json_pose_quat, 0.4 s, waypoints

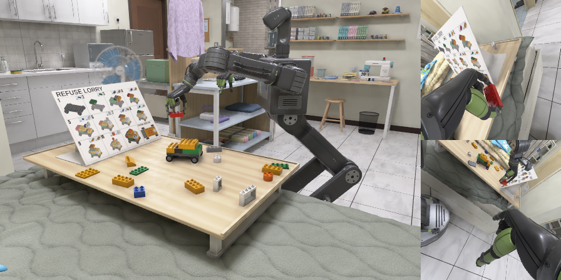R 234 -354 282, 0 0 -100, 64 77 0, 72, tips 15 -12 123, 15 106 124, 6 44 74, -10 40 67, -22 39 60. L 517 -20 232, -1 1 -100, -98 -18 1, 38, tips 16 -11 124, 15 -83 126, 6 -45 62, -10 -43 56, -22 -42 51. Base. Camera 457 1425 529, -7 -95 -29, -100 7 0
{"right": {"position": [0.234, -0.354, 0.282], "rotation": [0.001, 0.341, 0.940, -0.001], "gripper": 0.072, "thumb": [0.015, -0.012, 0.123], "index": [0.015, 0.106, 0.124], "middle": [0.006, 0.044, 0.074], "ring": [-0.010, 0.040, 0.067], "little": [-0.022, 0.039, 0.060]}, "left": {"position": [0.517, -0.020, 0.232], "rotation": [0.001, -0.769, 0.639, 0.007], "gripper": 0.038, "thumb": [0.016, -0.011, 0.124], "index": [0.015, -0.083, 0.126], "middle": [0.006, -0.045, 0.062], "ring": [-0.010, -0.043, 0.056], "little": [-0.022, -0.042, 0.051]}, "base": [0.000, 0.000, 0.000]}

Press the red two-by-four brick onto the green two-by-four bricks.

{"right": {"position": [0.235, -0.355, 0.281], "little": [-0.021, 0.039, 0.060]}, "left": {"position": [0.517, -0.020, 0.231], "gripper": 0.023, "thumb": [0.017, -0.040, 0.119], "index": [0.018, -0.053, 0.120], "little": [-0.021, -0.041, 0.051]}, "base": [0.014, -0.031, 0.162]}
